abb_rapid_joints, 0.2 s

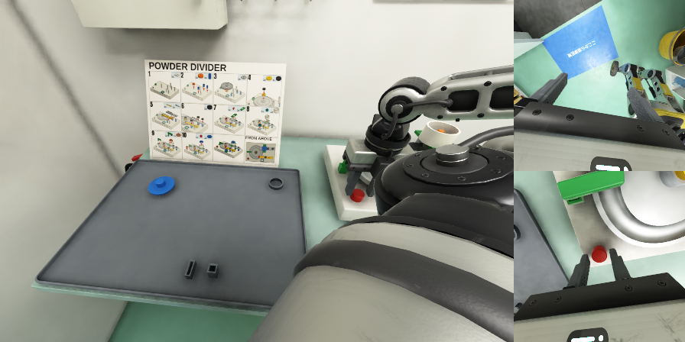R joints 62 138 -81 138 -83 69 -127, 137 -452 79, 0 1 -100, -79 -62 0, 37. L joints 72 117 -53 127 -71 102 -165, 215 440 197, 0 0 -100, 0 -100 0, 110. Torso joints 439. Base. Head -47 42. Camera 97 -61 419, 51 -55 -67, -73 -68 0
T_ROB_R: MoveAbsJ [62.2,137.5,-80.7,138.1,-83.2,68.6,-127.2], vmax, fine, tool0;
T_ROB_R: g_MoveTo 36.9;
T_ROB_L: MoveAbsJ [72.4,116.7,-52.7,127.4,-70.5,101.8,-164.7], vmax, fine, tool0;
T_ROB_L: g_MoveTo 110.0;
Set_torso [439.1];
Set_base [0.0,0.0,0.0];
Set_head [-47.1,41.9];

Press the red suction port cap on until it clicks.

T_ROB_R: MoveAbsJ [62.5,138.8,-79.2,138.4,-82.0,69.5,-127.9], vmax, fine, tool0;
